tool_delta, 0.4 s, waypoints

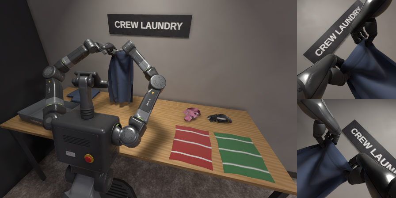R -147 238 1109, 7 76 64, -25 -61 75, 0, tips 16 48 120, 18 62 126, 3 59 125, -13 54 122, -28 55 109. L -277 243 1138, 20 76 62, -54 61 -58, 1, tips 18 -46 121, 23 -63 126, 4 -60 125, -13 -55 121, -27 -57 109. Base. Camera 733, 1 50 87, 100 -2 0

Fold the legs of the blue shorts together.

R499500500500500500500t503522487i501478491m501491496r500499500l500500500 L499500500500500500499t501477487i497522491m501509496r500500500 B500500500
